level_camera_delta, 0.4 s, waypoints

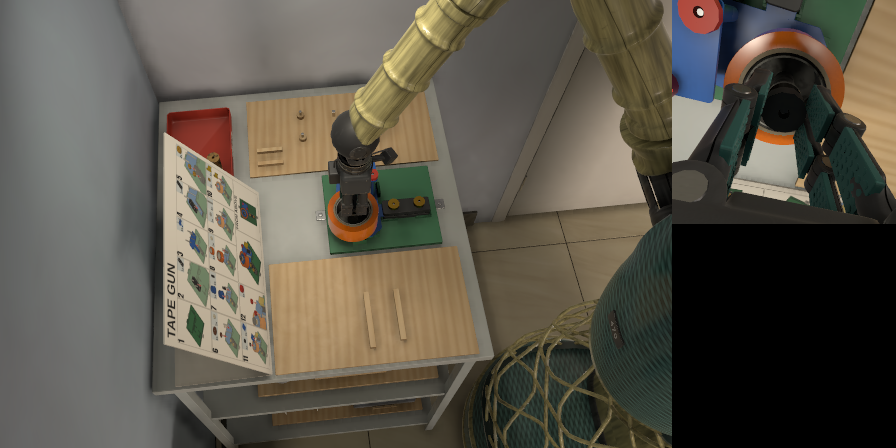R 24 1170 668, -1 100 0, 8 0 -100, 30. Base. Camera 1286, -1 89 46, 100 1 0

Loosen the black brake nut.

R500500500500399500490 B500500500
